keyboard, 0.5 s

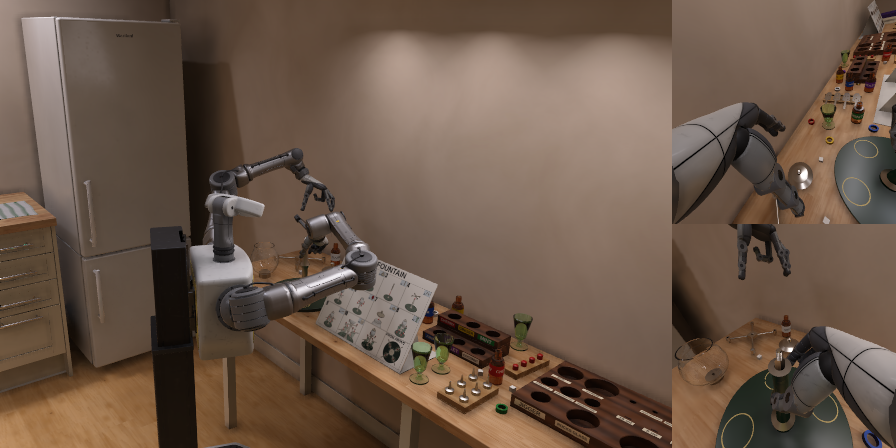R -96 799 2148, -48 82 31, 57 2 82, 22, tips 14 24 134, 16 78 135, 7 47 79, -11 43 71. L -62 685 2395, 1 96 -29, -100 0 -5, 104, tips 9 10 133, 25 -111 135, 7 -112 135, -10 -43 71. Base. Camera 1782, 1 30 95, 100 -3 0

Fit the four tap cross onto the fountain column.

R> d24 r41 s30 x1 L> a22 f61 w32 i4 q11 j2 x35 thumb 3 -17 0 index 0 17 0 middle 0 19 0
